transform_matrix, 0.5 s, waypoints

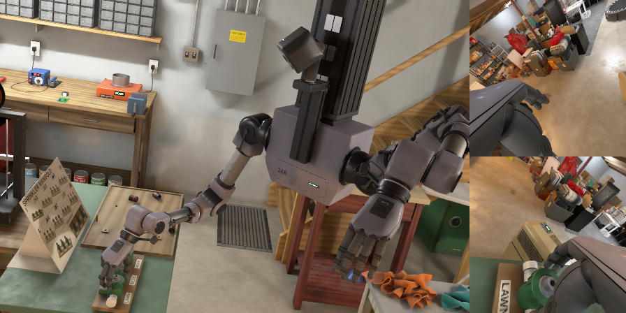R 480 -376 85, -1 -1 -100, 99 10 -1, 67, tips 15 6 124, 24 88 126, 5 88 125, -11 40 66, -27 38 59. L 592 425 634, 0 0 -100, -100 0 0, 96, tips 15 12 123, 26 -105 124, 5 -106 125, -16 -106 122, -40 -102 103. Base. Camera 1479 728 1148, -76 -54 -36, -62 77 16
right matrix: -0.105 0.994 -0.010 0.480 0.994 0.105 -0.011 -0.376 -0.010 -0.012 -1.000 0.085; gripper: 0.067; thumb: 0.015 0.006 0.124; index: 0.024 0.088 0.126; middle: 0.005 0.088 0.125; ring: -0.011 0.040 0.066; little: -0.027 0.038 0.059
left matrix: 0.000 -1.000 0.001 0.592 -1.000 0.000 -0.002 0.425 0.002 -0.001 -1.000 0.634; gripper: 0.096; thumb: 0.015 0.012 0.123; index: 0.026 -0.105 0.124; middle: 0.005 -0.106 0.125; ring: -0.016 -0.106 0.122; little: -0.040 -0.102 0.103
base: 0.000 0.000 0.000

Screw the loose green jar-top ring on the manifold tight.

right matrix: -0.921 0.389 -0.002 0.479 0.389 0.921 -0.004 -0.377 0.000 -0.004 -1.000 0.087; index: 0.025 0.088 0.125; middle: 0.005 0.087 0.125; ring: -0.012 0.040 0.065
left matrix: 0.000 -1.000 0.002 0.592 -1.000 0.000 -0.001 0.425 0.001 -0.002 -1.000 0.634
